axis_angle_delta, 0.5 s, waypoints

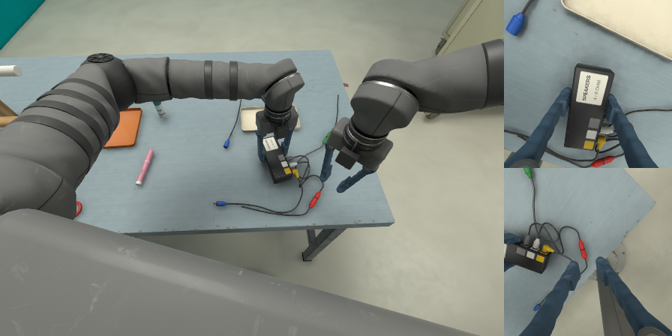R 390 -102 136, 1 1 -100, -43 -90 -1, 28. L 503 61 36, -1 -1 -100, 54 -84 0, 55. Camera 86 17 612, 51 13 -85, 25 -97 0

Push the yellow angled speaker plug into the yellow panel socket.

left position: 0.0 0.0 -1.4; gripper: 4.5
